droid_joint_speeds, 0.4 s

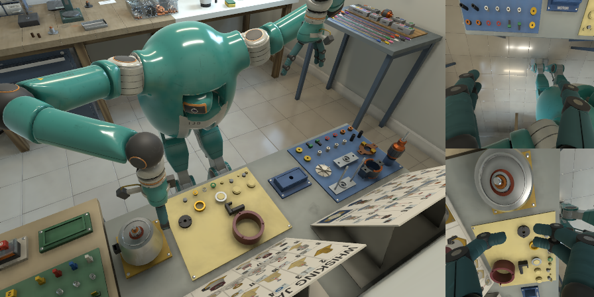R joints 123 85 -92 113 -76 82 59, 473 -270 106, 0 -1 -100, -99 12 0, 39, tips 0 -29 129, 12 28 131, -12 27 131. L joints 110 116 -38 134 -42 109 -31, 259 314 274, 0 0 -100, 0 -100 0, 126, tips 0 75 145, 12 -74 147, -12 -74 147. Torso joints 387. Base. Camera 849 -295 709, -61 32 -72, 46 89 1

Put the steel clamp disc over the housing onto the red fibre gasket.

[0.02, -0.50, -0.05, 0.14, -0.10, -0.19, 1.23, 0.69, 0.000, 0.000, 0.000, 0.000, 0.000, 0.000, 0.000, 0.000, 0.000, 0.00, 0.00, 0.00, 0.00, 0.00, 0.00, 0.00, 0.00, 0.000, 0.000, 0.000, 0.000, 0.000, 0.000, 0.000, 0.000, 0.000, 0.000, 0.000, 0.000, 0.000]
